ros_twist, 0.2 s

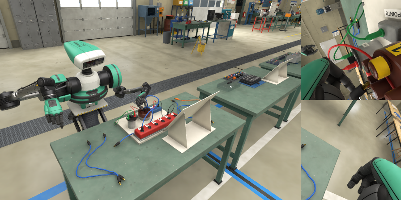R 466 -324 320, 1 1 -100, 99 -14 1, 16, tips 15 25 124, 16 68 125, 6 44 74, -10 40 66, -21 39 60. L 360 297 143, 90 -22 -38, 25 97 2, 4, tips 16 -33 124, 16 -59 125, 6 -45 63, -10 -43 56, -22 -42 50. Base. Camera 1362 -487 917, -67 57 -48, 63 77 4

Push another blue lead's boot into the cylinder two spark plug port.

right_twist: {linear: {x: 0.000, y: 0.000, z: 0.000}, angular: {x: 0.00, y: 0.00, z: 0.00}}
right_gripper: {position: 0.015}
right_thumb: {thumb_x: 0.000, thumb_y: 0.000, thumb_z: 0.000}
right_index: {index_x: 0.000, index_y: 0.000, index_z: 0.000}
right_middle: {middle_x: 0.000, middle_y: 0.000, middle_z: 0.000}
right_ring: {ring_x: 0.000, ring_y: 0.000, ring_z: 0.000}
right_little: {little_x: 0.000, little_y: 0.000, little_z: 0.000}
left_twist: {linear: {x: -0.005, y: 0.001, z: 0.002}, angular: {x: 0.00, y: 0.00, z: 0.00}}
left_gripper: {position: 0.000}
left_thumb: {thumb_x: 0.002, thumb_y: 0.005, thumb_z: 0.002}
left_index: {index_x: -0.002, index_y: -0.008, index_z: 0.003}
left_middle: {middle_x: 0.000, middle_y: 0.005, middle_z: 0.005}
left_ring: {ring_x: 0.001, ring_y: 0.001, ring_z: 0.006}
left_little: {little_x: -0.002, little_y: 0.000, little_z: 0.005}
cmd_vel: {linear: {x: 0.000, y: 0.000}, angular: {z: 0.00}}
